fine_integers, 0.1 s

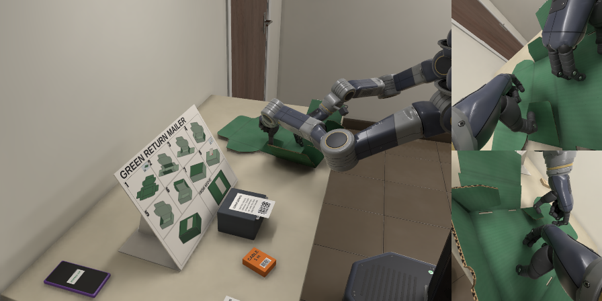R 500 -25 17, 0 0 -100, 86 51 0, 49, tips 14 12 125, 24 75 125, 7 77 125, -10 40 66, -21 39 59. L 639 31 32, 16 -13 -98, -33 93 -18, 33, tips 17 -14 109, 15 -81 110, 6 -44 74, -10 -40 66, -22 -39 59. Base. Camera 202 1237 742, 40 -76 -51, -89 -46 -2
50001,-2472,1722,15480,27337,37,4879,1446,1201,12454,2373,7469,12521,651,7691,12513,-951,3994,6611,-2140,3910,5930,63920,3069,3155,-5285,29495,-2347,3278,1734,-1449,10899,1517,-8074,11017,615,-4381,7406,-980,-4009,6621,-2161,-3933,5929,0,0,0

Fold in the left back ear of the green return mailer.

49937,-2618,96,15489,27315,-32,3379,1546,2301,12454,2377,7775,12542,650,7433,12526,-952,3997,6626,-2129,3920,5934,63902,5776,5303,-5041,29418,-2995,3374,1634,-1349,10899,1538,-8032,11066,617,-4385,7402,-981,-4006,6549,-2097,-3943,5861,19,2,-1
